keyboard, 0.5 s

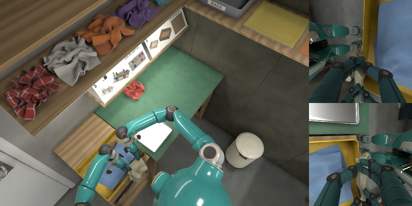R -85 1314 394, 32 90 -30, 71 -44 -54, 0, tips 0 -4 143, 12 6 145, -12 7 145. L -145 1312 316, 40 90 -19, -69 43 58, 0, tips 0 3 144, 12 3 142, -12 -9 147. Base. Camera 1422, 1 86 51, 100 -1 0

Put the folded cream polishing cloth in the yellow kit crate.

R> a9 f3 w6 L> a9 f3 w6
